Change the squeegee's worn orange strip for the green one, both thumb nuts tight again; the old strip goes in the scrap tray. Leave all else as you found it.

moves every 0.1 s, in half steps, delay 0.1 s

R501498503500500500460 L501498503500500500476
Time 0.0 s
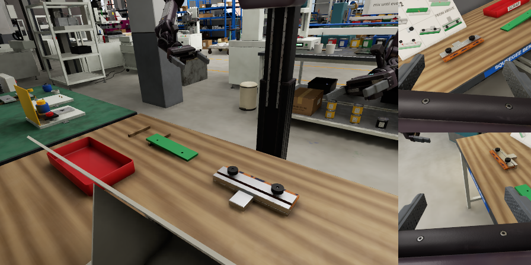C526 R496541486559531425421502439110e469475602 L599555408411518459467536587110e680472461

R510494492506498506460 L491498499501504498500
R521488478513496513460 L474500493505512496500
R529484466519496519500 L455500488507520493500
R534482462523496524460 L447498487509526489500
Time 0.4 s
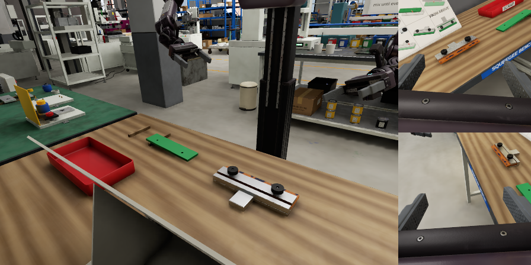C526 R499539482558540429422501438099e468475601 L595555407409520465473535590101e680472460

R535480461524494525460 L444490490513530487500
R534480462525494523467 L447484497513530487500
R534480465524494522500 L453478503511530486500
R534478465523494524500 L456472509509530487500
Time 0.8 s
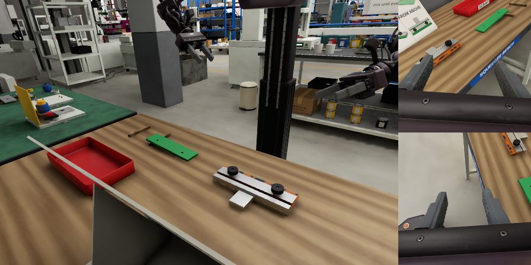C526 R507535473551562440425499434044e465478591 L582553405406531488497528596086e677469455

R534478465524494525500 L460464514509530487500
R534478465524494525500 L462458518511530486500
R531478463523494524500 L467452522510530485500
R533478464524492522500e506478368 L470448528509530487500
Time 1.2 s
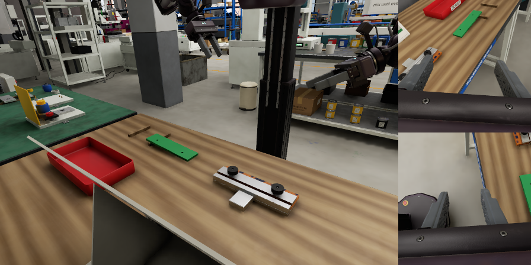C526 R513531465541578453428497431044e463481569 L574546407408539509518521596086e674466450

R533476467525494523500e509450365 L472446532509530487500
R531474467524494525500e516428368 L474444533508530484500
R531474467523494524500e529416374 L474442533508530484500
R531476467523494524500e544410381 L474442533509530487500
